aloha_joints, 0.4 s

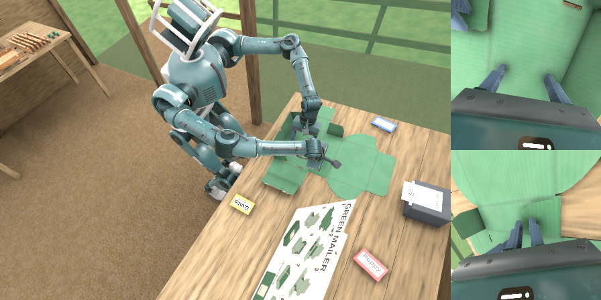R joints 90 14 -107 48 121 -58 24, 640 -52 829, 14 43 -89, 5 -90 -43, 16. L joints 95 13 -110 71 107 -66 -37, 535 21 816, 0 -17 -99, -100 0 0, 80. Torso joints 305. Base. Camera 707 -668 1744, -41 43 -80, 84 51 -16
[1.658, 0.230, -1.923, 1.234, 1.875, -1.156, -0.651, 0.73, 1.567, 0.240, -1.860, 0.833, 2.117, -1.010, 0.419, 0.14, 0.305, 0.000, 0.000, 0.000]

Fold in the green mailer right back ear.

[1.710, 0.262, -1.896, 1.254, 1.905, -1.221, -0.621, 0.58, 1.699, 0.252, -1.893, 0.927, 2.089, -1.112, 0.245, 0.54, 0.303, 0.000, 0.000, 0.000]
